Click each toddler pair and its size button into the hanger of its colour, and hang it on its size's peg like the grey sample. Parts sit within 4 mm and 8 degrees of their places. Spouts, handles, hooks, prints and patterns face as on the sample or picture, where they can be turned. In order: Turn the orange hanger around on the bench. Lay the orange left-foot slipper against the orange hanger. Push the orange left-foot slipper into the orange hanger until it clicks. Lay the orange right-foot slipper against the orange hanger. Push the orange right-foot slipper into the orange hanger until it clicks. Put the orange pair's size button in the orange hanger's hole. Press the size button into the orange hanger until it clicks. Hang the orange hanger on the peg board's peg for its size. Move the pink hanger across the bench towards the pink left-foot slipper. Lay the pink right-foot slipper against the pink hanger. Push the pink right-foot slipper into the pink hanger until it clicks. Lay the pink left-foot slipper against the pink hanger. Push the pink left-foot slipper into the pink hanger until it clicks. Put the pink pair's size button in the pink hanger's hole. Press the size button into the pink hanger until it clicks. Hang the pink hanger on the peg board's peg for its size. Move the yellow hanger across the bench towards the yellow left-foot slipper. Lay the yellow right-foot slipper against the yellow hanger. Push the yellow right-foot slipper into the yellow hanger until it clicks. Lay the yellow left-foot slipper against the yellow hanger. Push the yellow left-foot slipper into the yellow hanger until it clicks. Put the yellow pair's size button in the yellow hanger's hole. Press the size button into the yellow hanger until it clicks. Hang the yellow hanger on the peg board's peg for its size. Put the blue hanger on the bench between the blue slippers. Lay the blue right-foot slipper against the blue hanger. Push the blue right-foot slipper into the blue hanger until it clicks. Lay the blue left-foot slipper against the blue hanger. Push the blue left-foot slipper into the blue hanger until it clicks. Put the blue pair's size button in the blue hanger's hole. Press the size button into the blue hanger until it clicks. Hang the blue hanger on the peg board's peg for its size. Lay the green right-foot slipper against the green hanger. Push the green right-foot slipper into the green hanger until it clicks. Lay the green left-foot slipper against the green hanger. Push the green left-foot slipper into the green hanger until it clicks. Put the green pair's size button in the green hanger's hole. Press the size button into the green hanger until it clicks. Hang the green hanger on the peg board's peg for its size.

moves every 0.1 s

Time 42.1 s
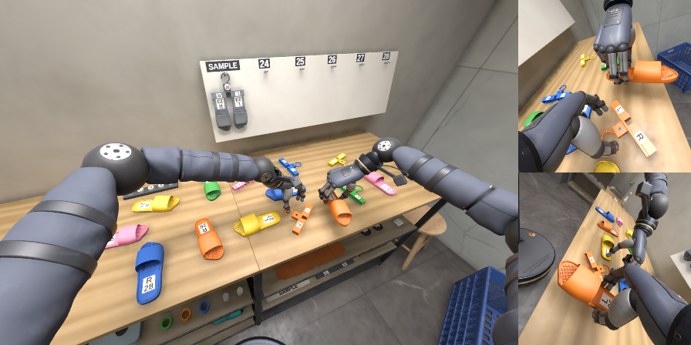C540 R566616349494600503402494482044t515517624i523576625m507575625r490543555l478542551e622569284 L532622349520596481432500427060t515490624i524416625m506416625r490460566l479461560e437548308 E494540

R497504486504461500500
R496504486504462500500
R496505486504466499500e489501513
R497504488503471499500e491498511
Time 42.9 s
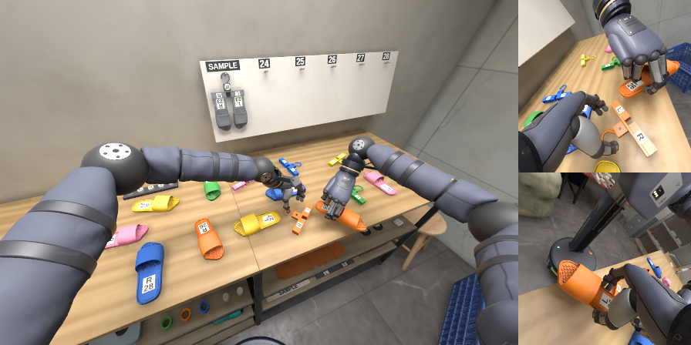C540 R563619340491599505444500417044t515517624i523576625m507575625r490543555l478542551e615571292 L532622349520596481432500427060t515490624i524416625m506416625r490460566l479461560e437548308 E494540

R500500500
hold
R500501500 L500501500
R499508499 L501507498
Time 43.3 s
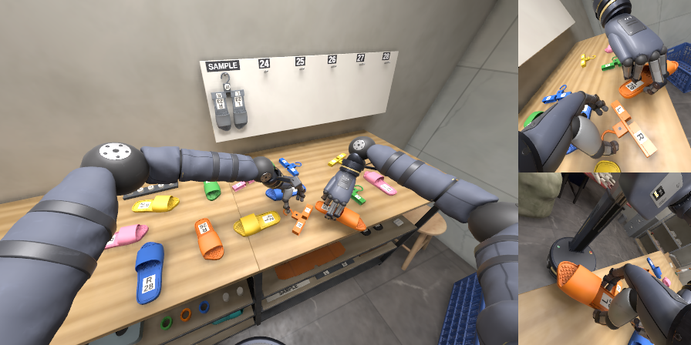C540 R563620340491599506444500417043t514517624i523575625m507575625r490543555l478542551e615571292 L532622349520596481432500427060t515490624i524416625m506416625r490460566l479461560e437548308 E494540

R499516497499500499500 L502514496
R498522496t502511498 L503519495
R498523496500500499500 L503519496
R497518497 L502515497
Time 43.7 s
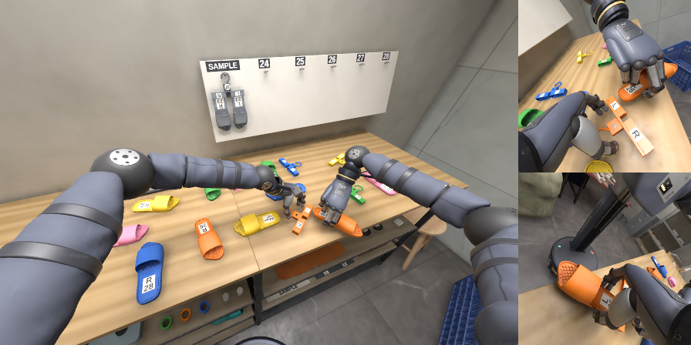C540 R563628339492600505444500417043t514517624i523576625m507575625r490543555l478542551e614574291 L533629348520596481432500427060t515490624i524416625m506416625r490460566l479461560e439552308 E494540

R495511499 L502510498
R494505501 L501505499
R494502502
R495500503 Lm500499500
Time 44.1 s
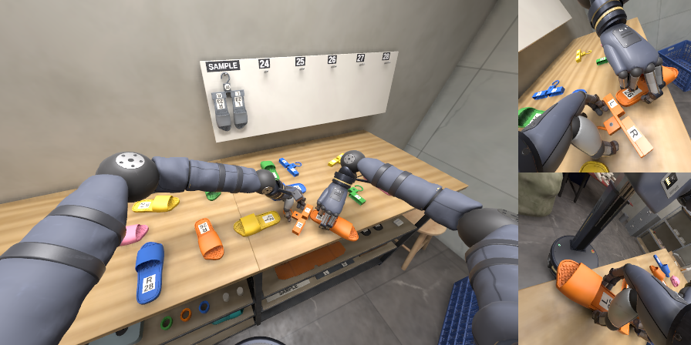C540 R560631339492600505444500417046t515515624i523576625m507575625r490543555l478542551e613576293 L533631347521596481432500427059t515490624i524416625m506417625r490460566l479461560e440554309 E494540

R495500504
R495500504 Lm500498501
R494500503 Lm500498501
R495500503
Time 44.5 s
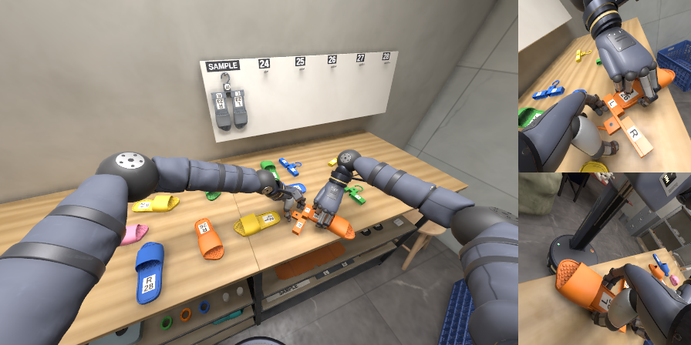C540 R558632340492600505444500417048t515514624i524577625m507576625r490543555l478542551e611576294 L533631347521596481432500427060t515491624i524416625m506417625r490460566l479461560e440553309 E494540

R495500504
R495500504 Lm500498501
R495500503
R497500502 Lm500497501
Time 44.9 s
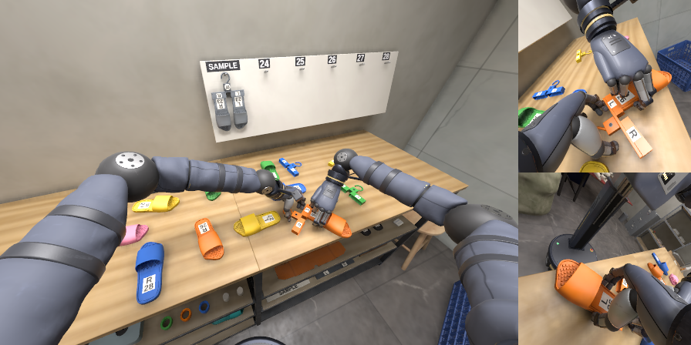C540 R556632342492600505444500417050t515512624i524578625m507577625r490543555l478542551e609577296 L533631347521596482432500427059t515491624i524416625m506417625r490460566l479461560e440553309 E494540

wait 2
R500500500t500513499i500494500m499494499
R501500500t500505500i500498500m500498500
Rt500501500i499500500m500501500 Li501500500m500496500
R501499500t500499500i500501500m500501500
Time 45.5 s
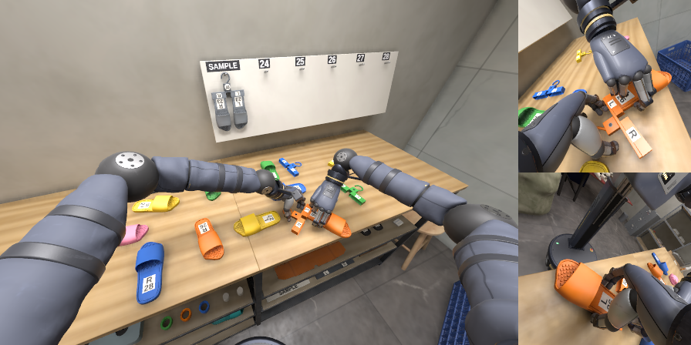C540 R556632342492600505444500417055t515510624i524580625m507579626r490543555l478542551e609577296 L533631348521596482432501427060t515491624i523416625m507416625r490460566l479461560e440553309 E494540

R500493500t500498500i500502500m500502500
R500484500i500502500m500502500
R502474499t500499500e504487501
R507470497t500501500m500503500r500499502l500499501 Lm499498501
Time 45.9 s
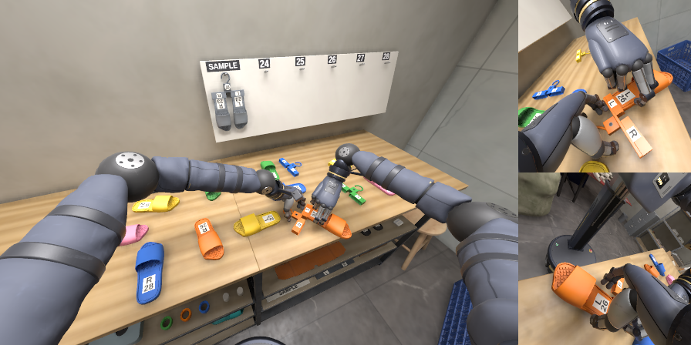C540 R556625342492600505444500417060t515507624i524582625m507581626r490543555l478542551e610574296 L533631347521596481432500427060t515491624i524416625m507415625r490460566l479461560e440553308 E494540

R520476492t500502500i500501500r500498506l501497503
R534486487r500499504l501498506
R541494484r500497504l501499503
R542500483500501501500t500501500r500498504l500500502
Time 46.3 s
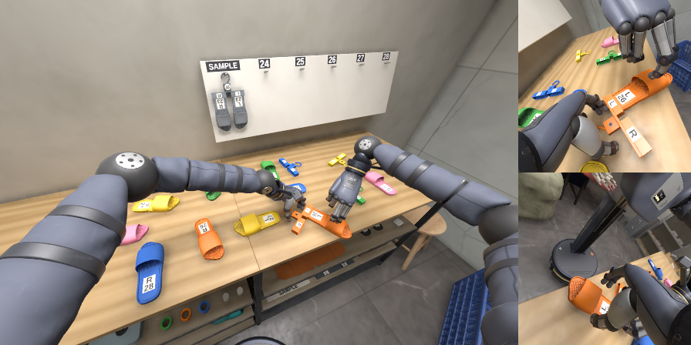C540 R569618337492600505444500417060t515509624i524583625m507584626r490541561l478540555e618570288 L533631347521596482432501427060t515491624i524416625m506415625r490460566l479461560e440553309 E494540

R542504484l500500502 Lm500499501
R539509485
R529520489500500500500r500500502
R518529493l500500502e506501489
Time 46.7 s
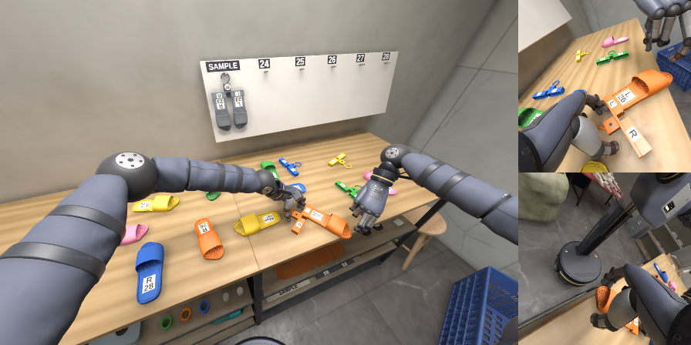C540 R585622330491599506444500417059t515509624i524583625m507584626r490539564l478540557e626569278 L533631348521596482432501427060t515491624i524416625m506415626r490460566l479461560e440553309 E494540

R508528497r500501502
R501522500
R496514502l501500501
R493506505 Lm500499500
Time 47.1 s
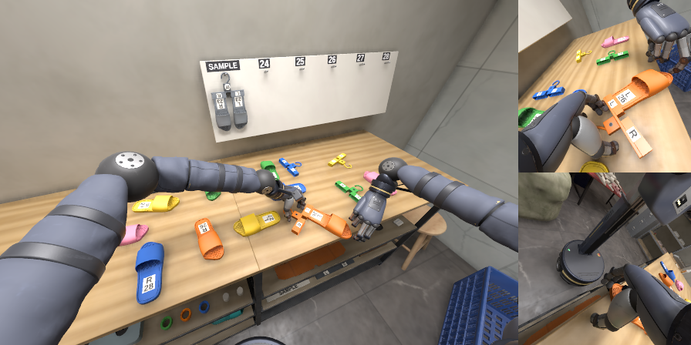C540 R586632330491599506444500417059t515510624i524583625m507584626r490540566l478540559e626571278 L533631348521596482432501427060t515491624i524416625m506415626r490460566l479461560e440553309 E494540

R490502507l501499501
R488501508
R487501509t498501500 Lm500499500
R486501510m498499499
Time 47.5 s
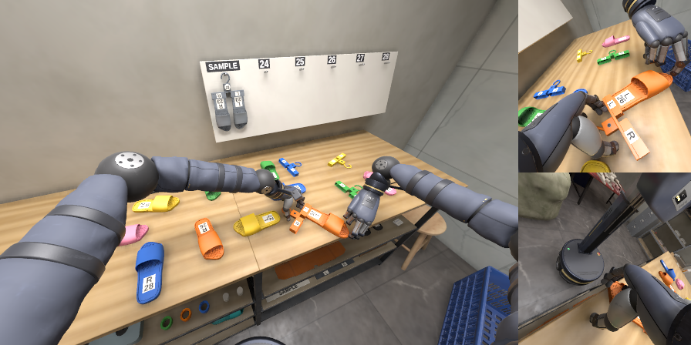C540 R583632332492600506444500417060t517509624i524583625m509585626r490540566l479539560e623572281 L533631348520596482433501426060t515491624i522417625m506415625r490460566l479461560e439553309 E494540

R485501510t497501500
R484501511m496497499 Li503499500m500501500
R483501512m495495500 Li504498500
R482501513t497501500m493493500
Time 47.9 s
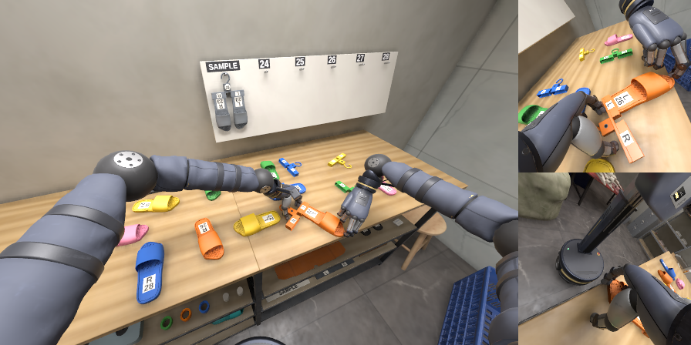C540 R579632335493600505445500417062t516510624i524583625m512589625r490540566l479539560e621573285 L531631350520596483434500425061t515491624i518416625m506414625r490460566l479461560e439553309 E494540

R481501514m492491500 Li507499501
R481501514t499505500i499497500m492496500l500500499 Li508500501
R484501512t501509500i499494500m492493500r500500497l500500498 Li510501501
R489502510t502513499i498492500m491488500l501500497
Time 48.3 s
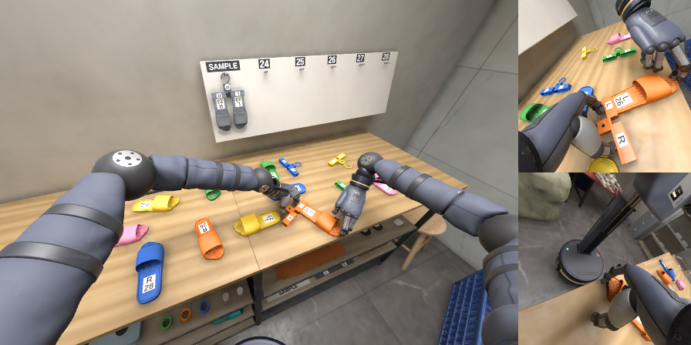C540 R575632337493600503447499415062t514513624i525583625m517597625r490540566l479539559e618574288 L530631351520597484435500424061t512490624i517414625m505414625r490460566l479461560e439552309 E494540

R496502505r500500497 Lt504501500i511502501
R502502501t501508499r500500497l501501497 Li512502501
R506502498t500501500i500497500r500500497 Lt505501500i512503501
R508502497t499487501i501505500m489488500r500500502l500500503 Li511504501
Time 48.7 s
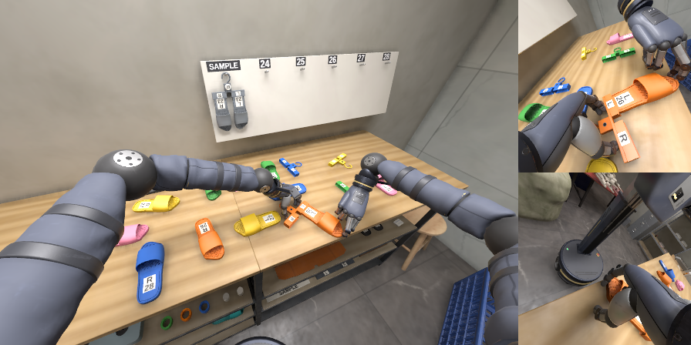C540 R577632336492600504446499416048t516523623i522578625m516595625r490540562l479539556e620574285 L531631350520597483435500424061t515490624i520414625m506415625r490460566l479461560e440552309 E494540

R510502495i502507500m490486500r500500505l500500503 L511502489t500501500i510505500
R510502495t500488500i502507500m491485499r500501504l500500503 Lt498500500i510504500
R510501495t502491500i500502500m492486499r500500502l500500502 Li508501500
R510501494t503494500m493489498 Li507498500
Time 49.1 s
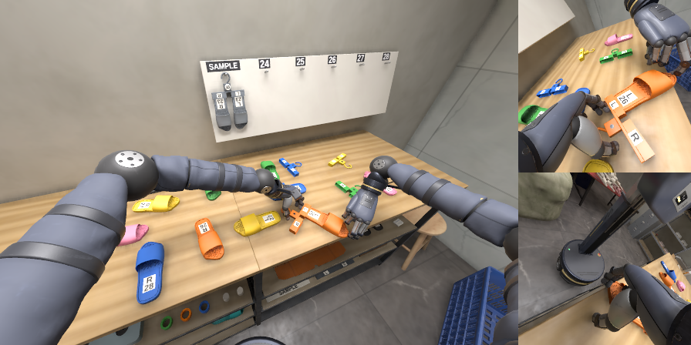C540 R583632332492600505445500416058t513510624i524585625m509581625r490540566l479539559e623572281 L532631349520596483434500425058t515491624i527421626m506416625r490460566l479461560e440553309 E494540

R511501494i500499500m495494499 Li506496500
R510501494t503498501i500499500m496498500 L503501494i504494499
R506500496t504499501m497501501 L502501496
Rt504501501m497503501 Li499495500
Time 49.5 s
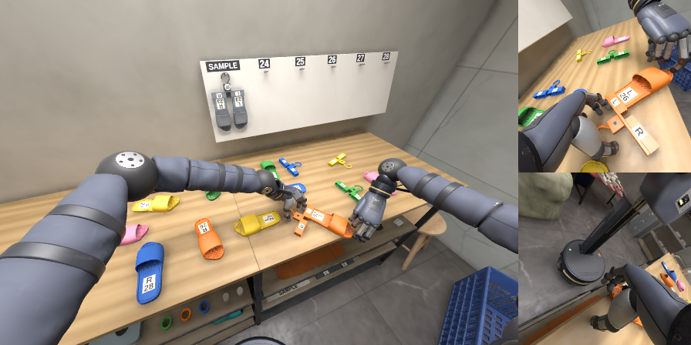C540 R587632329492599506444500417059t514506624i524584625m503576624r490540566l479539560e626571277 L533631348520596482432500426060t515491624i532417625m506416625r490460566l479461560e440553309 E494540

R500501500t503502500m499504500 Li498496500
Rt502503500m500505500 Li497497500
Rt502504500m501504500 Li498499500
Rm502503501 Li495500500
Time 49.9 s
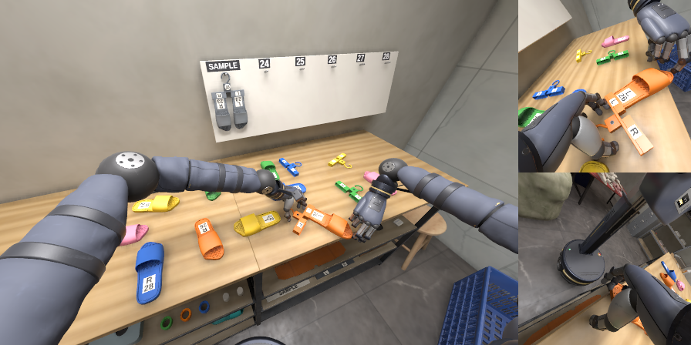C540 R587632329492599506444500417061t516507624i524584625m503581625r490540566l479539560e626571277 L533631347520596481432500427061t515491624i529414625m506416625r490460566l479461560e440553309 E494540

Rt501505500m503502501 Li495502500
Rt501503500i500502500m503503500
R501496499t501501500i500504500m502505500 L499496500
R501487499t501500500m501504500e502492499 L498488502m500500501e498491499
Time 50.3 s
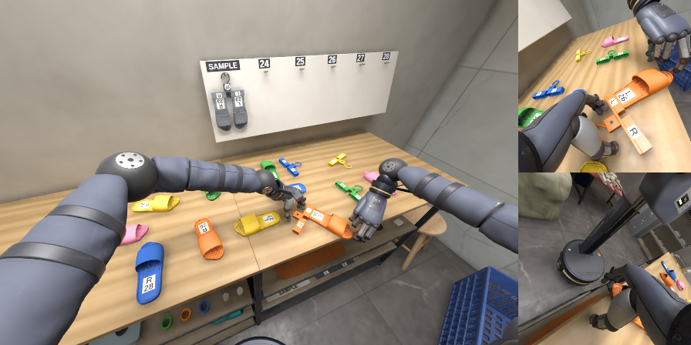C540 R587632329492599506444500417062t516508624i524585625m506584625r490540566l479539560e626571277 L533631347520596481432500427061t515491624i524415625m506416625r490460566l479461560e440553308 E494540

R501474499t499498500i500502500 L495476504
R499463498 L492466504
R483465497500502500500 L479467499501499501500m500500499
R461474499500504500500t499499500 L462476491501498502500e466469491
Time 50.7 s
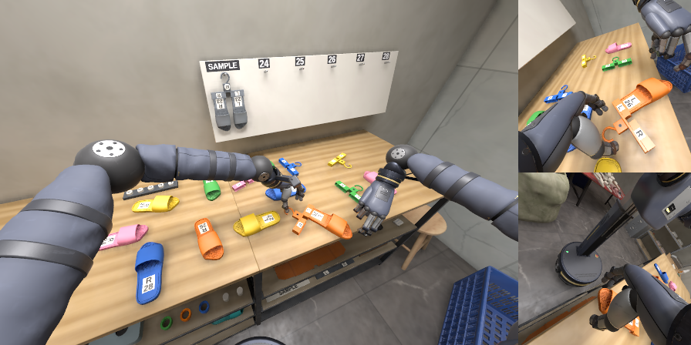C540 R584619329492599506443500418066t516507624i524587625m506587625r490540566l479539560e627567276 L529619348520596482432500426060t515491624i524415625m506416626r490460566l479461560e434545307 E494540

R445484500500504500500 L449485485501498502500e458469487
R438489500500505500500 L443490482501498503500
R437491500500506500500 L442493481501497503500
R438492500500506500500e481504525 L443494480502497503500
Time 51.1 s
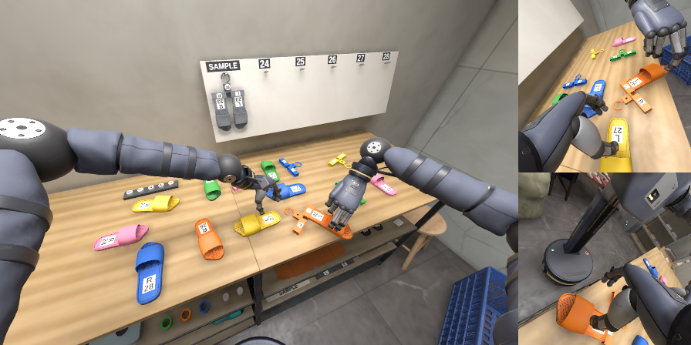C540 R559613329493600507437500423067t515506624i524587625m506587625r490540566l479539560e622569284 L505614341517597485436499424060t515491624i524415625m506416625r490460566l479461560e414534300 E494540

R438492500500506501500e478503527 L444494479502497504500e456484473
R438492499500506501500e475504527 L444494480502497504500e457486469
R438494499500506500500e471504528 L443494480502497504500e453499466
R438496500500507500500e468504527 L443494480502497504500e450507461
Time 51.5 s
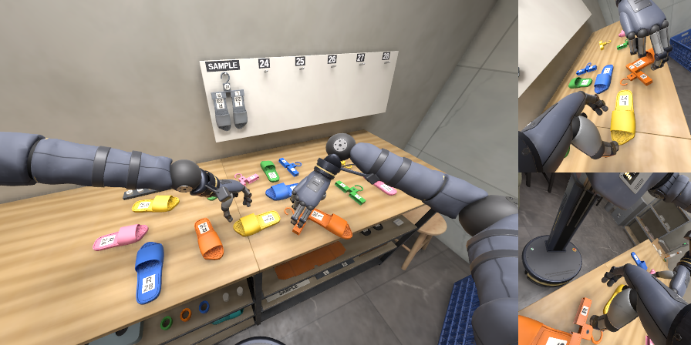C540 R532610329493600507430500429067t515506624i524587625m506587625r490540566l479539560e610570297 L481611333513599490439499421060t515491624i524415625m506416625r490460566l479461560e394529287 E494540

R437499500500507501500e466505526 L443494480502496504500e450515456
R438503500500507501500e463506525 L442494480502496504500e454515451
R439507500501507501500e460506523 L443494480502497504500e458520447
R439509500501507501500e458506521 L444494481502497504500e463522444
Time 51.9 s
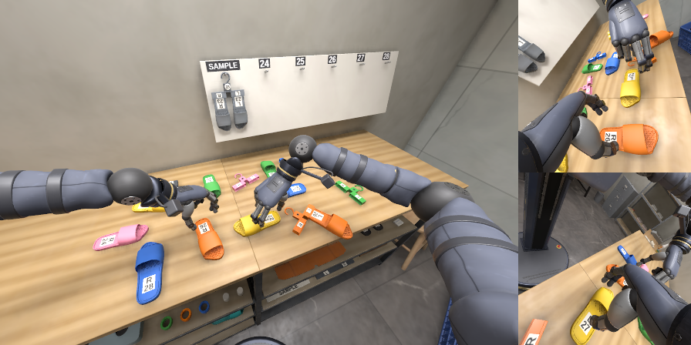C540 R505611329494600508423500437067t515506624i524587625m506587625r490540566l479539560e594572308 L456608324508600494444500417060t515491624i524415625m506416625r490460566l479461560e373536265 E494540

R439511500500506500500e454506519 L443495480501497504500
R439511501501506500500e452506516 L443494480502497504500
R439512500501506501500e451504513 L443494481502497503500e481530438
R440511500501506501500 L444494481501497503500
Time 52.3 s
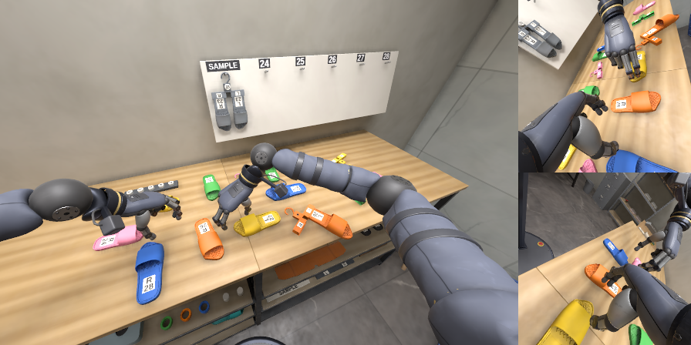C540 R478615329495600508417500444067t515506624i524587625m506587625r490540566l479539560e573574315 L431605316504600498448500415060t515491624i524415625m506416625r490460566l479461560e362547238 E494540

R445510501501505500500 L449495482501498503500
R453509501501504501500 L457495486501499502500
R465508501 L467496490501499502500
R476506501500501500500 L477497493
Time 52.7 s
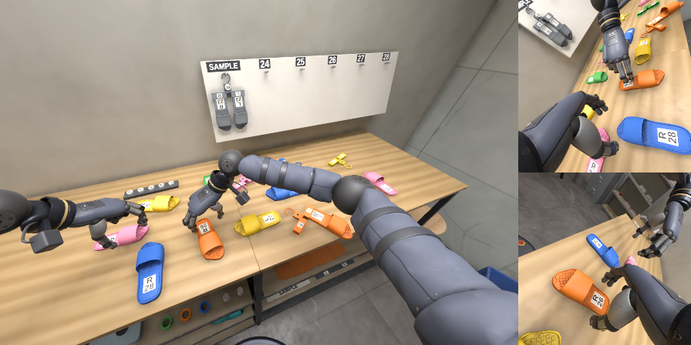C540 R459619329495599509414500449067t515506624i524587625m506587625r490540566l479539560e554576317 L413604310501600500450500413060t515491624i524415625m506416625r490460566l479461560e361557219 E494540

R487503501500501500500 L488498496
R495501501 L495499498
hold
hold
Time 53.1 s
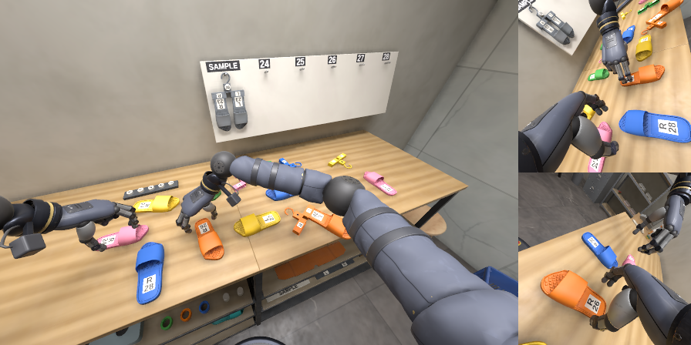C540 R453620329495600509414500449067t515506624i524587625m506587625r490540566l479539560e550576317 L408603308500600500450500413060t515491624i524415625m506416625r490460566l479461560e361559216 E494540

hold
hold
R500509501
R500519501e499505499
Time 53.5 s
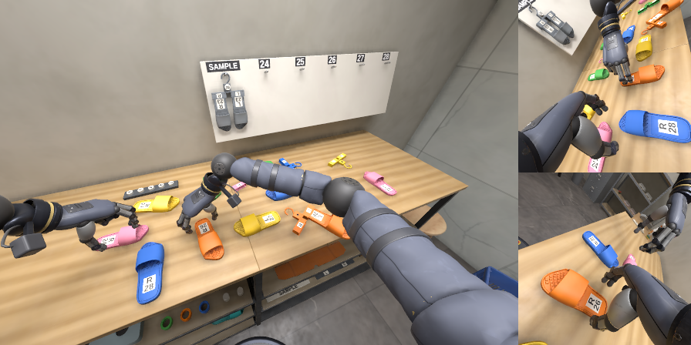C540 R453623329495599509414500449067t515506624i524587625m506587625r490540566l479539560e550577317 L408603308500600500450500413060t515491624i524415625m506416625r490460566l479461560e361559216 E494540

R500524501e499509498
R500523501
R500519501
R500512501
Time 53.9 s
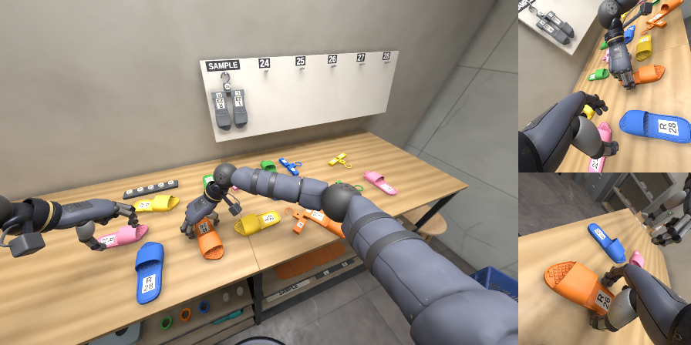C540 R453631330495600508414500449067t515506624i524587625m506587625r490540566l479539560e550580315 L408602308500600500450500413060t515491624i524415625m506416625r490460566l479461560e361559216 E494540

R500506500
hold
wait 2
Rt500505500i500494500m500495500
hold
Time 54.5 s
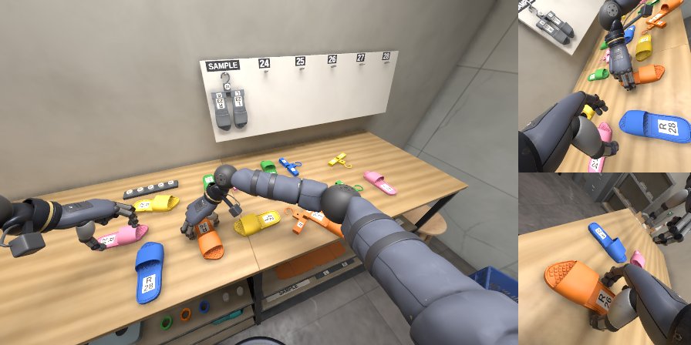C540 R453632330494599508414499449065t515507624i524587625m506586625r490540566l479539560e549581315 L408602308500600500450500413060t515491624i524415625m506416625r490460566l479461560e361558216 E494540

Rm500495500
Rt500504500i500494500m500495500
Rt500504500m500495500
Rt500499500i500495500m500498500
